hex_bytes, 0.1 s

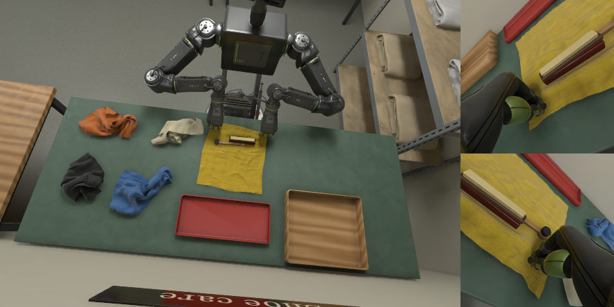R 20 991 492, -1 100 -2, -9 -3 -100, 0, tips 14 49 124, 22 51 126, 5 47 125, -12 47 122, -27 49 110. L 239 990 466, 0 100 -3, 9 3 100, 0, tips 15 -48 124, 22 -52 126, 5 -47 125, -13 -47 122, -28 -49 109. Base. Camera 1005, 8 94 33, 100 -8 0

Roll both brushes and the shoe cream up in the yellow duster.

8098077DA800800800FFF8008008008008008008008008008008008008008008008008027E1800800800FFF800800800800800800800800800800800800800800800800800800
